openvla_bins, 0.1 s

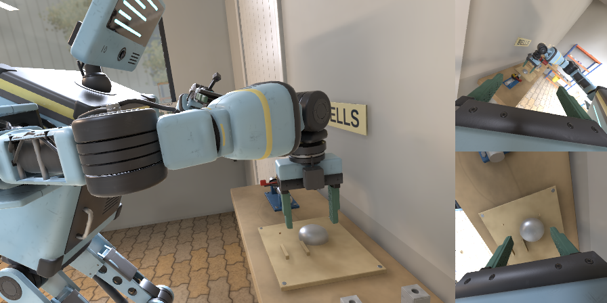R 162 130 530, 13 96 23, 99 -13 -4, 76. L -23 -166 938, 42 33 -84, -87 -13 -48, 110. Base. Camera 315, -13 -97 -23

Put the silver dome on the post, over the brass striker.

128 132 129 128 128 128 166 128 128 128 128 128 128 255 128 128 128
